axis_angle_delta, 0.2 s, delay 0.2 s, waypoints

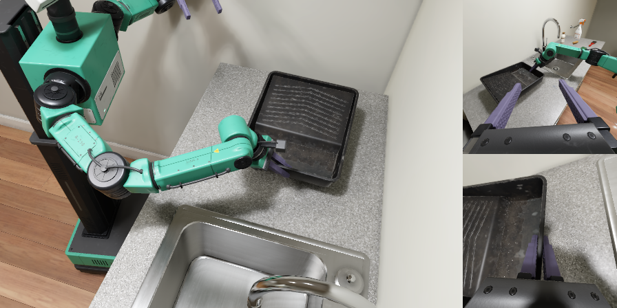R 657 -209 976, 61 18 -77, -23 -89 -39, 10. L 400 100 1251, 45 -79 -41, -86 -51 4, 80. Camera 560 -836 1782, -5 64 -77, 100 9 1

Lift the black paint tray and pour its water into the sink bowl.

right position: -4.6 -5.8 0.3; rotation: 0.07 0.01 -1.00 8.2; gripper: 0.5
left position: 0.0 0.0 0.0; rotation: 0.33 -0.82 0.47 0.1
